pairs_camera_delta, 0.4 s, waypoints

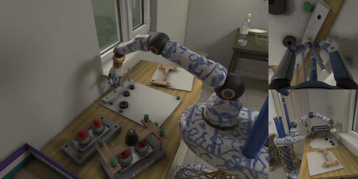R -135 -31 1180, -20 77 60, -74 -52 43, 9, tips 0 -13 147, 11 6 147, -10 6 147. Base. Camera 744, -5 -82 -58

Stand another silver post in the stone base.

position x=-1 y=-12 z=-8 grip=-9 thumb thumb_x=+0 thumb_y=+8 thumb_z=-4 index index_x=-8 index_y=-4 index_z=-5 middle middle_x=+10 middle_y=-6 middle_z=-6 | base forward=+0 left=+0 turn_left=+0.0
